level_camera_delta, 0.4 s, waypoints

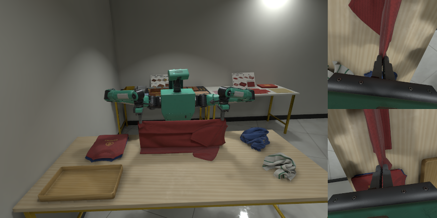R -194 541 1200, 0 100 0, 2 0 -100, 4. L 425 542 1216, 1 100 0, -2 0 100, 4. Base. Camera 797, -1 35 94, 100 3 0

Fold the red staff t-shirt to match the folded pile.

R500500500500500500496 L500500500501500500501 B501500500
